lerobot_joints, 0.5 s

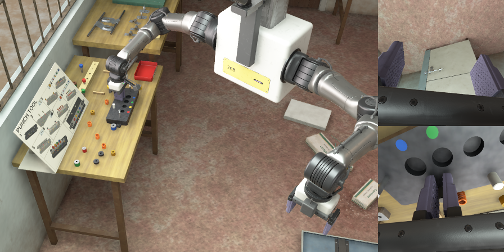R joints -45 57 28 115 -121 81 -102, 247 -543 41, 1 -1 -100, 94 33 0, 10. L joints 123 53 -119 63 108 -98 6, 577 511 435, 0 0 -100, 0 100 0, 94. Torso joints 366. Base. Camera 1327 685 1428, -57 -44 -70, -62 78 2
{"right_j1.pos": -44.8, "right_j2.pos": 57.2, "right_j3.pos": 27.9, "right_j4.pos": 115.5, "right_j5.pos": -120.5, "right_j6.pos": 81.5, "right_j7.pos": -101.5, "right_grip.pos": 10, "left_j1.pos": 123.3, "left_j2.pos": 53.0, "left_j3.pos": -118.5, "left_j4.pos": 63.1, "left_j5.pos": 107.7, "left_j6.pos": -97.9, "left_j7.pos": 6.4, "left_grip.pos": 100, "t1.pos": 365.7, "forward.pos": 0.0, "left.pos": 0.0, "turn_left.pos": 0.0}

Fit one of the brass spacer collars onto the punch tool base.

{"right_j1.pos": -45.3, "right_j2.pos": 57.4, "right_j3.pos": 29.0, "right_j4.pos": 115.7, "right_j5.pos": -119.5, "right_j6.pos": 82.0, "right_j7.pos": -101.9, "right_grip.pos": 26, "left_j1.pos": 123.4, "left_j2.pos": 53.0, "left_j3.pos": -118.5, "left_j4.pos": 63.1, "left_j5.pos": 107.7, "left_j6.pos": -97.9, "left_j7.pos": 6.4, "left_grip.pos": 100, "t1.pos": 366.1, "forward.pos": -0.1, "left.pos": 0.0, "turn_left.pos": 0.0}
